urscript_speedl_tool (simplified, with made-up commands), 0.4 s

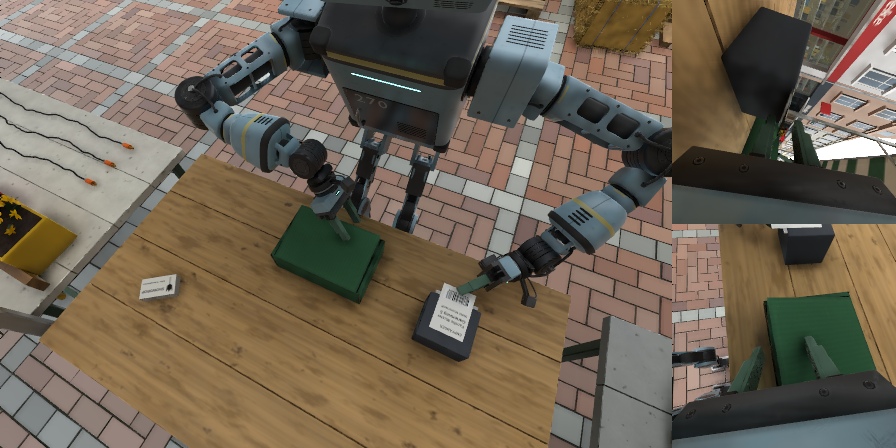R -7 718 390, 43 79 -43, -43 -24 -87, 57. L 251 749 225, -92 8 -38, -5 -99 -9, 24. Base. Camera 828, -5 87 49, 100 6 0

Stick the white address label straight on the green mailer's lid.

right: speedl(in_tool([-0.030, -0.018, 0.041, -0.10, -0.01, -0.06]), a=5)
right: rq_move(124)
left: speedl(in_tool([0.000, 0.000, 0.000, 0.00, 0.00, 0.00]), a=5)
left: rq_move(200)
set_base([0.000, 0.000, 0.000])
